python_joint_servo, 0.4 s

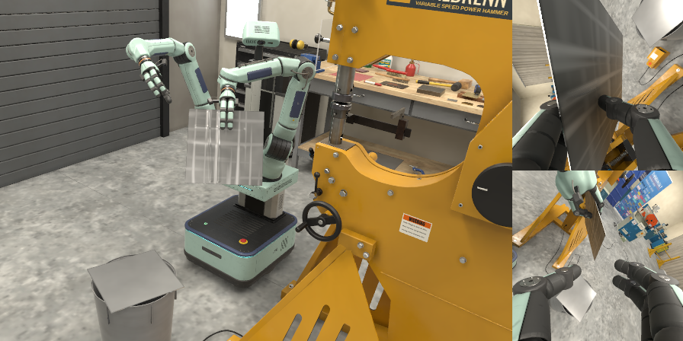R joints -14 8 -3 82 11 84 -53, 557 -59 1099, 22 82 -52, 76 19 62, 55, tips 0 -40 176, 15 38 178, -15 38 178. L joints 36 -12 72 118 -92 84 68, 501 239 1023, 67 54 -51, -41 -29 -86, 0, tips 0 12 176, 15 -7 177, -15 -8 177. Torso joints 202. Camera 1869 1319 1635, -76 -51 -42, -58 81 8
right.servo_j([-0.241, 0.132, -0.045, 1.440, 0.196, 1.462, -0.933])
right.gripper.move(0.055)
right.move_thumb(0.000, -0.040, 0.176)
right.move_index(0.015, 0.038, 0.178)
right.move_middle(-0.015, 0.038, 0.178)
left.servo_j([0.630, -0.204, 1.256, 2.060, -1.597, 1.459, 1.187])
left.gripper.move(0.000)
left.move_thumb(0.000, 0.012, 0.176)
left.move_index(0.015, -0.007, 0.177)
left.move_middle(-0.015, -0.008, 0.177)
torso.move(0.202)

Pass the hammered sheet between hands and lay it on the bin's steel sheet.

right.servo_j([-0.241, 0.132, -0.045, 1.442, 0.196, 1.460, -0.933])
right.gripper.move(0.056)
left.servo_j([0.455, -0.180, 1.142, 2.066, -1.370, 1.334, 1.160])
left.move_thumb(0.000, -0.014, 0.162)
left.move_index(0.015, 0.008, 0.170)
left.move_middle(-0.015, 0.008, 0.170)
